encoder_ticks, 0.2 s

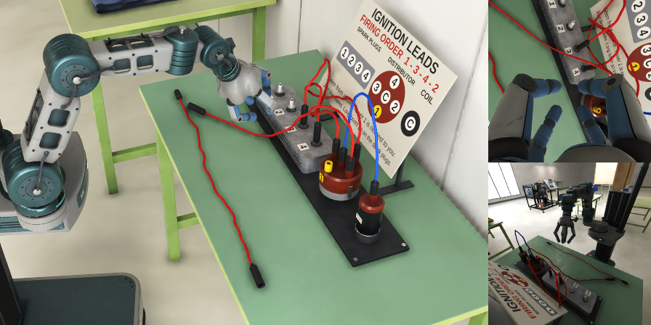R joints 70 -88 19 84 -14 43 76, 616 68 246, 45 33 -83, 68 -73 8, 44, tips 0 -31 157, 31 0 157, 0 32 157, -32 0 157. Torso joints 528. Base. Camera 476 -1246 1204, 6 75 -65, 100 -8 0
2847,1052,2269,3006,1886,2537,2915,44,0,-31,157,31,0,157,0,32,157,-32,0,157,528,0,0,2048

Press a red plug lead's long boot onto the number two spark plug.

2748,1012,2307,2907,1985,2715,2859,44,0,-31,157,31,0,157,0,32,157,-32,0,158,528,0,0,2048
